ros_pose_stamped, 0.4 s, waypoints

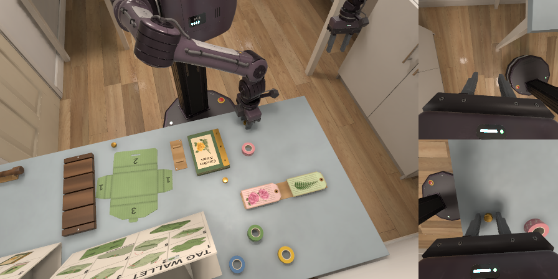R 433 7 12, 0 0 -100, 99 -14 0, 34. L 353 472 96, 18 -12 -98, -39 -92 4, 46. Base. Camera 843 -336 849, -43 19 -88, 47 88 -4
right_pose: {position: {x: 0.4329, y: 0.0073, z: 0.0120}, orientation: {x: 0.756, y: 0.655, z: 0.000, w: 0.000}}
right_gripper: {position: 0.0341}
left_pose: {position: {x: 0.3535, y: 0.4723, z: 0.0963}, orientation: {x: 0.974, y: -0.197, z: 0.103, w: 0.040}}
left_gripper: {position: 0.0461}
base: {forward: 0.0000, left: 0.0000, turn_left: 0.000}

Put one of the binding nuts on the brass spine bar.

right_pose: {position: {x: 0.4330, y: 0.0069, z: 0.0099}, orientation: {x: 0.756, y: 0.655, z: 0.000, w: 0.000}}
right_gripper: {position: 0.0001}
base: {forward: 0.0000, left: -0.0001, turn_left: 0.000}
